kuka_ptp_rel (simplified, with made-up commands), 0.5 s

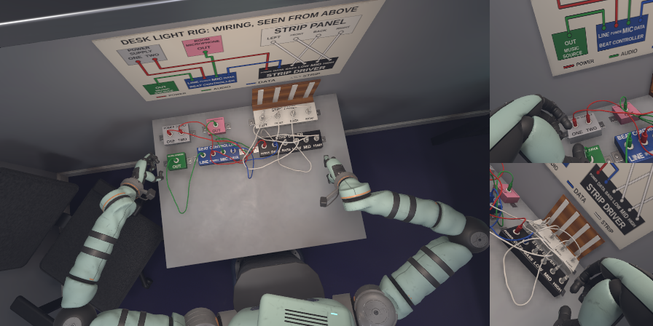R joints 98 84 -72 130 94 -87 99, 496 -210 168, 0 0 -100, 100 2 0, 11, tips 14 22 90, 15 56 92, 6 36 62. L joints 118 98 -110 105 114 -33 58, 582 321 188, 11 -54 -84, -98 -20 0, 14, tips 15 -21 90, 14 -58 91, 5 -36 62. Torso joints 164. Base. Camera 393 59 1150, 17 -1 -99, -14 -99 -2

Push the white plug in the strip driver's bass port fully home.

R: PTP_REL {A1 -0.73, A2 1.20, A3 0.06, A4 0.51, A5 -0.67, A6 0.84, A7 -0.19}
R: GRIP(11.8)
L: PTP_REL {A1 4.60, A2 3.85, A3 1.53, A4 10.92, A5 -8.29, A6 -16.14, A7 2.48}
L: GRIP(14.2)
